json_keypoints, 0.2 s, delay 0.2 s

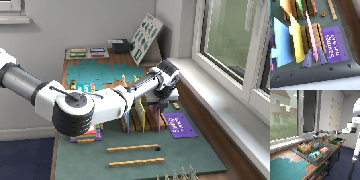R 820 126 98, 4 50 -86, 100 -1 5, 18. Base. Camera 540 -859 627, 17 90 -40, 98 -18 2
{"arm": {"points": [814.9, 66.2, 201.7, 801.3, 126.5, 97.1, 839.3, 126.1, 98.8]}, "base": [0.0, 0.0, 0.000]}

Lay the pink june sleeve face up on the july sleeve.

{"arm": {"points": [813.2, 66.1, 196.3, 809.8, 126.2, 92.0, 829.7, 126.0, 93.2]}}
